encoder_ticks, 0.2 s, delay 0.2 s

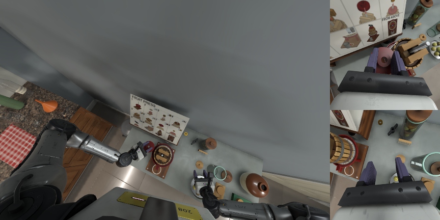R joints 14 56 -109 124 -45 -72 -75, 138 -224 241, 63 14 -76, 21 -98 0, 50. L joints 40 47 -125 117 -52 -51 -79, 232 128 248, 57 -58 -58, -72 -70 0, 33. Torso joints 679. Base. Head 11 69. Camera 215 11 1022, 36 7 -93, 19 -98 0
2205,2690,810,3463,1537,1233,1190,50,2502,2579,631,3384,1453,1470,1149,33,679,0,0,2048,2175,2830

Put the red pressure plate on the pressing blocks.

2205,2690,810,3462,1537,1233,1190,50,2505,2496,642,3528,1588,1314,984,0,680,0,0,2048,2175,2829
